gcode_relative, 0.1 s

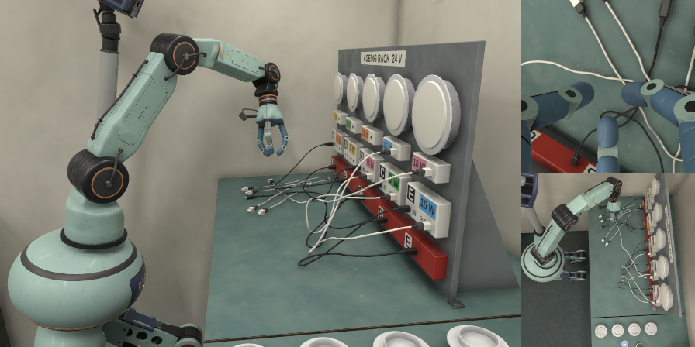R 435 234 956, 2 -41 -91, 26 88 -39, 26, tips 0 -21 147, 18 10 147, -18 10 147. Base. Camera 323 -1001 1252, 5 96 -29, 100 -7 -4

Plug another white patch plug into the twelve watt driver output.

G91 G1 X-8.2 Y-12.4 Z-14.0 A-2.4 B2.4 C-5.4 S26.0
